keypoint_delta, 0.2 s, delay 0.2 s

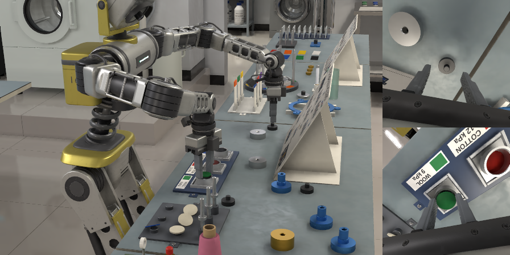R 21 700 1656, 0 100 1, 65 0 76, 37. L 282 696 2151, 0 100 0, 7 0 100, 60. Base. Camera 1567, -1 32 95, 100 2 0

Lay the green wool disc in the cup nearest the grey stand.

R500504499503500504497500497 L500500500 B500500500
